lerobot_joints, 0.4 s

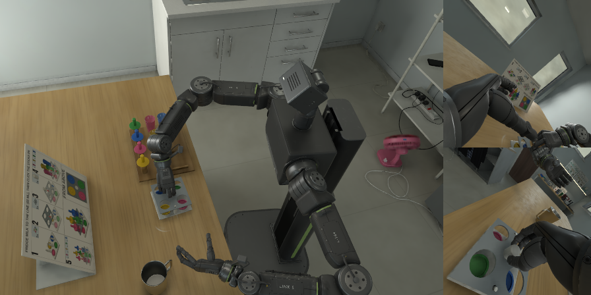R joints 87 19 -97 77 118 -56 -52, 517 44 77, 0 0 -100, -18 98 0, 17, tips 13 25 104, 20 55 105, 5 54 105, -8 34 52, -18 33 47. L joints -65 72 53 120 10 20 156, 449 334 230, 35 -94 0, -94 -35 0, 81, tips 13 10 103, 18 -89 104, 3 -90 105, -11 -90 102, -24 -88 86. Torso joints 713. Base. Camera 504 797 1260, -14 -62 -77, -99 13 8
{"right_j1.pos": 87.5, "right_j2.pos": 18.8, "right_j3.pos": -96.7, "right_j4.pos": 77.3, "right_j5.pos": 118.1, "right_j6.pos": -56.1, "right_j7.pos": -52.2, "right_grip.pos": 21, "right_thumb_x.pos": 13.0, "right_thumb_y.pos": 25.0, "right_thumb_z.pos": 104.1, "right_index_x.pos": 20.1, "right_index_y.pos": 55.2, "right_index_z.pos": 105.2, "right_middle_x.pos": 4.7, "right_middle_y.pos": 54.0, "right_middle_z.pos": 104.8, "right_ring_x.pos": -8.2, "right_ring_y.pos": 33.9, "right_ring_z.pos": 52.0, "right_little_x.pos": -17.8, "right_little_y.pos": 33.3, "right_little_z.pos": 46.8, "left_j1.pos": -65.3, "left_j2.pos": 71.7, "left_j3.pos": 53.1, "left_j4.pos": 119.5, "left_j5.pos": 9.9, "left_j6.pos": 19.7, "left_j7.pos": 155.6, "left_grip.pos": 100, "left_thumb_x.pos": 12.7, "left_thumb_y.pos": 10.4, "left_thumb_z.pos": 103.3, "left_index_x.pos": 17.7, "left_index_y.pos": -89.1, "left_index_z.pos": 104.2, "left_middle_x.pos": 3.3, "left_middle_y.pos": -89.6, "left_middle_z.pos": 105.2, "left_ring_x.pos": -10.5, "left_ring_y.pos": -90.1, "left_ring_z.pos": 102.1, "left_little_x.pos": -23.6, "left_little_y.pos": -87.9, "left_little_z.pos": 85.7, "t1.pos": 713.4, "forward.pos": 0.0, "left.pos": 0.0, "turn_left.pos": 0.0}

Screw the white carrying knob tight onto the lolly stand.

{"right_j1.pos": 102.2, "right_j2.pos": 20.7, "right_j3.pos": -116.0, "right_j4.pos": 97.9, "right_j5.pos": 80.0, "right_j6.pos": -33.0, "right_j7.pos": 30.7, "right_grip.pos": 3, "right_thumb_x.pos": 14.1, "right_thumb_y.pos": 41.0, "right_thumb_z.pos": 99.2, "right_index_x.pos": 18.9, "right_index_y.pos": 47.6, "right_index_z.pos": 103.2, "right_middle_x.pos": 4.7, "right_middle_y.pos": 46.3, "right_middle_z.pos": 102.7, "right_ring_x.pos": -8.1, "right_ring_y.pos": 33.8, "right_ring_z.pos": 48.7, "right_little_x.pos": -17.3, "right_little_y.pos": 33.3, "right_little_z.pos": 43.9, "left_j1.pos": -65.3, "left_j2.pos": 71.9, "left_j3.pos": 53.0, "left_j4.pos": 119.3, "left_j5.pos": 10.0, "left_j6.pos": 19.7, "left_j7.pos": 155.7, "left_grip.pos": 100, "left_thumb_x.pos": 12.7, "left_thumb_y.pos": 10.3, "left_thumb_z.pos": 103.3, "left_index_x.pos": 17.7, "left_index_y.pos": -89.0, "left_index_z.pos": 104.3, "left_middle_x.pos": 3.3, "left_middle_y.pos": -89.5, "left_middle_z.pos": 105.2, "left_ring_x.pos": -10.5, "left_ring_y.pos": -90.1, "left_ring_z.pos": 102.1, "left_little_x.pos": -23.7, "left_little_y.pos": -87.9, "left_little_z.pos": 85.7, "t1.pos": 712.9, "forward.pos": 0.0, "left.pos": -0.1, "turn_left.pos": 0.0}
